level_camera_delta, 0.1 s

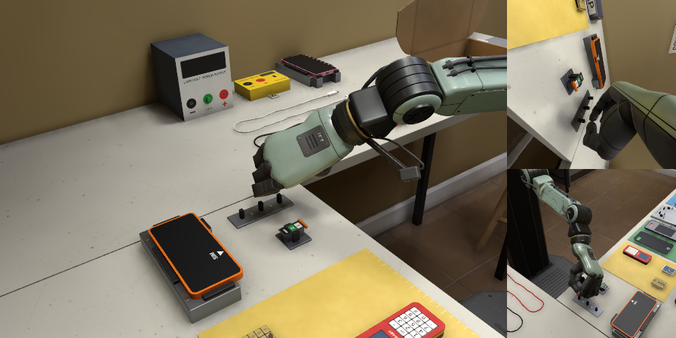R 14 427 643, -31 74 60, -89 0 -46, 0, tips 22 44 129, 25 67 131, 8 52 86, -13 48 77. Camera 461, -3 52 85, 100 6 0

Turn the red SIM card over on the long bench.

R506500501503483504500t500502499i500499500m500500500r500500500
